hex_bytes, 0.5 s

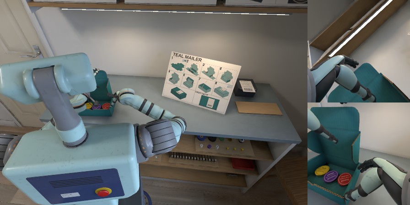R -255 728 740, -64 77 2, 8 4 100, 68, tips 13 -1 105, 18 80 105, 4 79 106. L -326 599 792, 23 41 88, -10 91 -40, 81, tips 13 11 103, 18 -89 104, 3 -90 105. Base. Camera 820, -1 71 71, 100 1 0

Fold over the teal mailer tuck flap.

7D18198ED7F38028195AF801862800800783800800798800783782A198DE7D97E4000800800800800800800800800800800800800
